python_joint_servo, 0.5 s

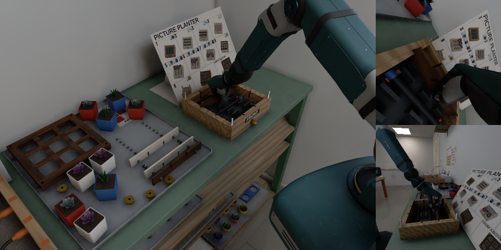R joints -1 60 86 -11 -29, 733 12 50, 18 -29 -94, 91 41 5, 0, tips 16 38 124, 16 54 126, 7 45 62. Torso joints 701. Base. Camera -133 456 730, 72 -26 -65, -34 -94 -1
arm.servo_j([-0.022, 1.052, 1.509, -0.184, -0.510])
arm.gripper.move(0.000)
arm.move_thumb(0.016, 0.038, 0.124)
arm.move_index(0.016, 0.054, 0.126)
arm.move_middle(0.007, 0.045, 0.062)
torso.move(0.701)
base.move(0.000, 0.000, 0.000)

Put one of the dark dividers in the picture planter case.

arm.servo_j([-0.019, 1.091, 1.479, -0.190, -0.512])
arm.move_thumb(0.017, 0.046, 0.122)
arm.move_index(0.018, 0.047, 0.124)
